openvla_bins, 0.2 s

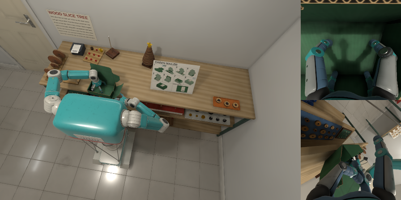R -305 5 1427, -82 -9 57, -46 -49 -74, 0, tips 0 22 86, 73 0 123, 0 13 125, -74 0 122. L -502 -125 1555, -4 44 90, -85 45 -26, 110, tips 0 62 123, 62 0 123, 0 -61 123, -62 0 123. Base. Camera 2176, 5 -44 -90

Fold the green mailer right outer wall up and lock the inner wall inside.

119 109 114 110 108 100 0 128 128 128 128 128 128 128 128 128 131 128 130 128 128 128 128 128 128 192 128 128 128 128 128 128 128 128 128 128 128 128 128 128 128
